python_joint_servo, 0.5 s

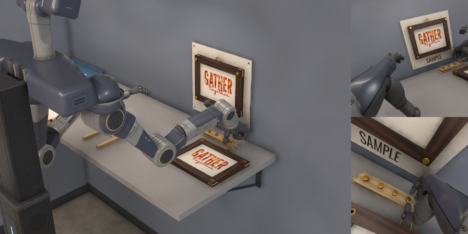R joints -3 48 9 48 8 -60 -4, 701 -161 944, 0 21 -98, 100 1 0, 14, tips 17 27 106, 17 68 107, 6 44 74, -10 40 66, -22 39 60. L joints 25 -4 -5 109 60 -51 -36, 508 181 1033, 52 -48 -70, -81 0 -59, 96, tips 15 36 106, 21 -129 107, 4 -130 108, -12 -131 104, -31 -125 83. Torso joints 688. Base. Camera -626 -1316 1964, 59 66 -46, 74 -68 -3
right.servo_j([-0.048, 0.841, 0.163, 0.841, 0.133, -1.043, -0.067])
right.gripper.move(0.014)
right.move_thumb(0.017, 0.027, 0.106)
right.move_index(0.017, 0.068, 0.107)
right.move_middle(0.006, 0.044, 0.074)
right.move_ring(-0.010, 0.040, 0.066)
right.move_little(-0.022, 0.039, 0.060)
left.servo_j([0.432, -0.064, -0.081, 1.895, 1.051, -0.883, -0.626])
left.gripper.move(0.096)
left.move_thumb(0.015, 0.036, 0.106)
left.move_index(0.021, -0.129, 0.107)
left.move_middle(0.004, -0.130, 0.108)
left.move_ring(-0.012, -0.131, 0.104)
left.move_little(-0.031, -0.125, 0.083)
torso.move(0.688)
base.move(0.000, 0.000, 0.000)

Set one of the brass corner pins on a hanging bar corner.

right.servo_j([-0.048, 0.836, 0.164, 0.823, 0.135, -1.020, -0.071])
right.gripper.move(0.009)
right.move_thumb(0.017, 0.031, 0.106)
right.move_index(0.017, 0.063, 0.107)
right.move_ring(-0.010, 0.040, 0.065)
right.move_little(-0.021, 0.039, 0.060)
left.move_thumb(0.015, 0.037, 0.105)
left.move_index(0.021, -0.130, 0.107)
left.move_little(-0.030, -0.124, 0.084)
